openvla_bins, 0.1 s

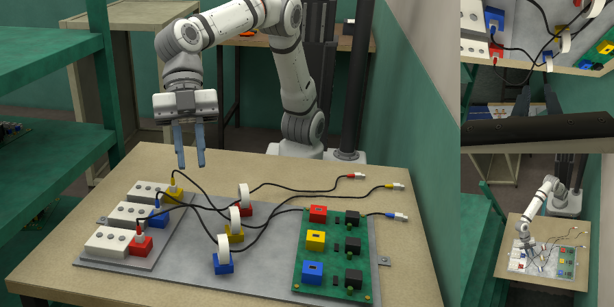R -67 13 749, 12 97 -21, 99 -10 12, 23. Base. Camera 519, 0 -89 -45

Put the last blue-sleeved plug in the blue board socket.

147 124 131 126 118 122 53 128 128 128
